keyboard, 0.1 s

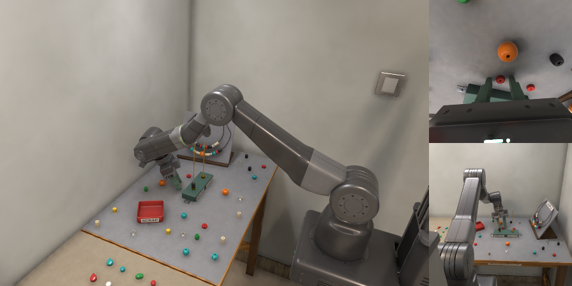R -104 733 1022, 42 91 5, -11 0 99, 34. Base. Camera 748, 3 47 88, 100 -5 0

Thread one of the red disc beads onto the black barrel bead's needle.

> s1 x19
